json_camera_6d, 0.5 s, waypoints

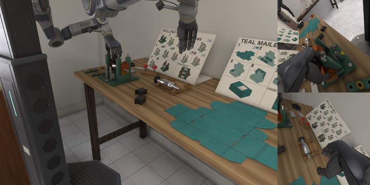R 182 -186 828, -1 91 41, 28 -40 87, 44, tips 15 17 124, 21 76 125, 4 76 125, -13 76 122, -27 78 109. L -164 -201 1180, 0 91 42, -59 -34 74, 28, tips 14 -24 124, 20 -68 125, 4 -68 126, -13 -67 122, -28 -64 109. Base. Camera 411, 0 -91 -41
{"right": {"position": [0.182, -0.186, 0.828], "rotation": [-0.960, -0.122, 0.254, 0.281, -0.396, 0.874], "gripper": 0.044, "thumb": [0.015, 0.017, 0.124], "index": [0.021, 0.076, 0.125], "middle": [0.004, 0.076, 0.125], "ring": [-0.013, 0.076, 0.122], "little": [-0.027, 0.078, 0.109]}, "left": {"position": [-0.164, -0.201, 1.180], "rotation": [-0.811, 0.244, -0.532, -0.586, -0.336, 0.737], "gripper": 0.028, "thumb": [0.014, -0.024, 0.124], "index": [0.020, -0.068, 0.125], "middle": [0.004, -0.068, 0.126], "ring": [-0.013, -0.067, 0.122], "little": [-0.028, -0.064, 0.109]}, "base": [0.000, 0.000, 0.000]}

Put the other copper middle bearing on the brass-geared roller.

{"right": {"position": [0.182, -0.186, 0.828], "rotation": [-0.960, -0.122, 0.254, 0.281, -0.397, 0.874], "gripper": 0.044, "thumb": [0.015, 0.017, 0.124], "index": [0.021, 0.076, 0.125], "middle": [0.004, 0.076, 0.125], "ring": [-0.013, 0.077, 0.122], "little": [-0.027, 0.078, 0.109]}, "left": {"position": [-0.164, -0.199, 1.181], "rotation": [-0.811, 0.249, -0.529, -0.584, -0.337, 0.738], "gripper": 0.027, "thumb": [0.014, -0.024, 0.124], "index": [0.020, -0.069, 0.126], "middle": [0.004, -0.069, 0.126], "ring": [-0.013, -0.068, 0.122], "little": [-0.028, -0.065, 0.109]}, "base": [0.000, 0.000, 0.000]}
